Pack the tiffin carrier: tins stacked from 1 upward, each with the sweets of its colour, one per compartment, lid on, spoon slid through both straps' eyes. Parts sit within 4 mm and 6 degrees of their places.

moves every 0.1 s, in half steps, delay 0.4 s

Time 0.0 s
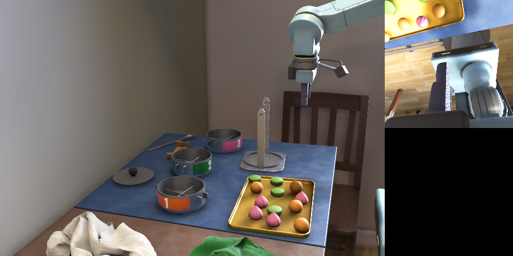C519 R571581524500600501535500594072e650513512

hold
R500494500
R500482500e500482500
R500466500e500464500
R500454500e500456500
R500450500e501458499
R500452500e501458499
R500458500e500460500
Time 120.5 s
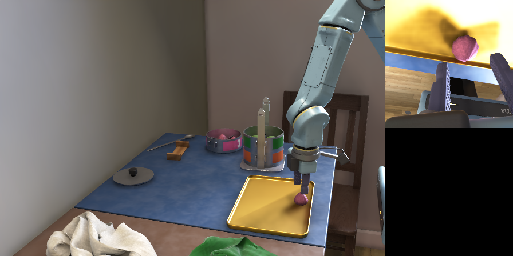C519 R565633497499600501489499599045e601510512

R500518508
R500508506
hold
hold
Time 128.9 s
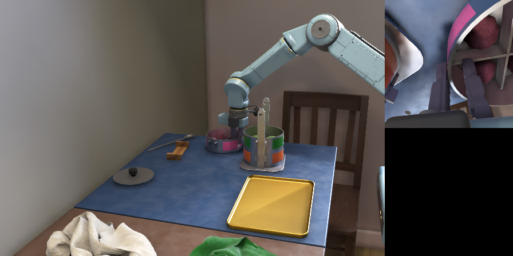C519 R536636603500600501423499564015e598541576

hold
hold
R499500501
R499494501
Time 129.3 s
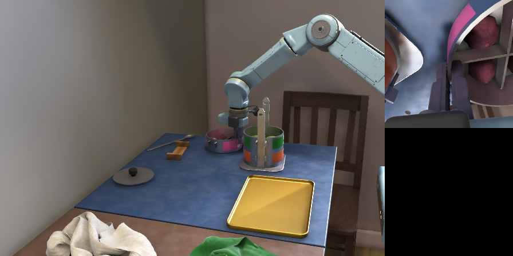C519 R536636603500600501423499564003e598541576

R499484499
R499466493500496500500
R499450487500492500500
R500434475501490501500
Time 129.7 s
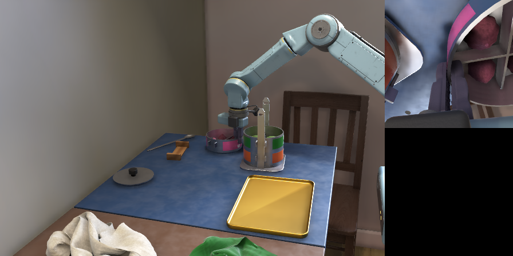C519 R536636603500600501423500564003e598541576

R504424462501488501500e525452474
R507418450501486501500
R512416445500484500500
R521414439500484500500
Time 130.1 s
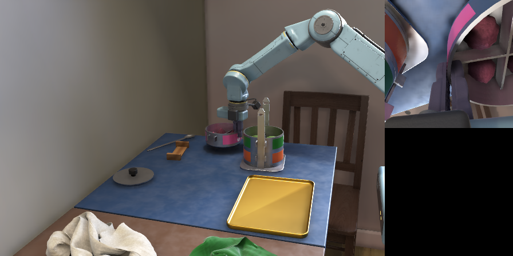C519 R535628601501600500420500561003e600538574

R528416443500484500500
R536418446500484500500
R545420449500486500500
R555424453500486500500
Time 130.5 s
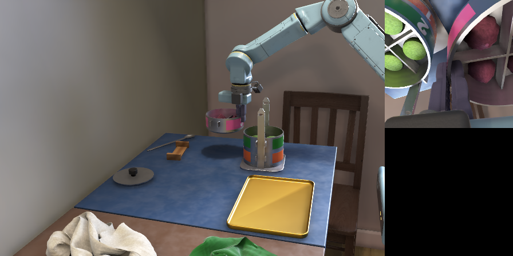C519 R537610590500600501414500551003e606526567

R563426461500484500500
R571438471499484501500
R573450480499486501500
R568472491500490500500
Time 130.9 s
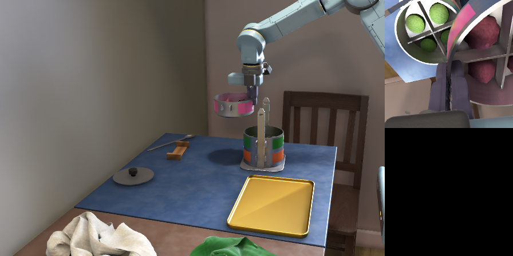C519 R545595579501600501409500542003e616513556

R555492498500492500500
R537506503501494501500
R518512501501496501500
R504510501
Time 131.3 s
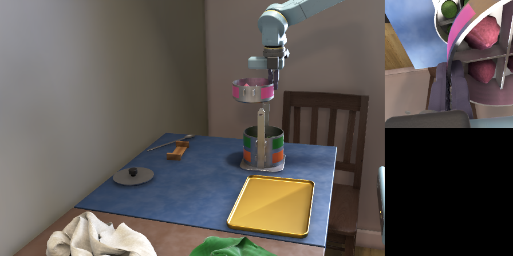C519 R561580571500600501405500530003e631502545

hold
hold
hold
R500510500500500503500
